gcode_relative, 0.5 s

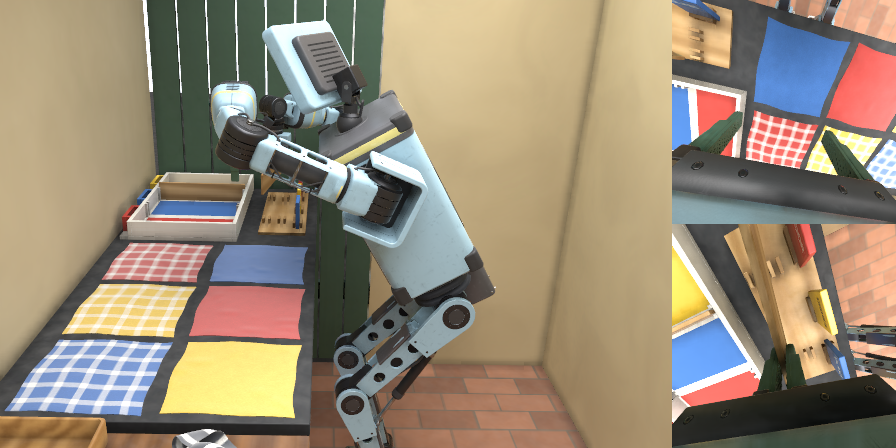R 363 -407 963, -1 1 -100, -98 17 1, 7. L 431 -30 1066, 0 0 -100, 0 100 0, 110. Base. Camera 201 1653 1569, -2 -93 -36, -100 1 3

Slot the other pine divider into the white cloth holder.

T1 G91 G1 X55.0 Y17.7 Z1.0 A-0.2 B-0.3 C-18.4 S0.4
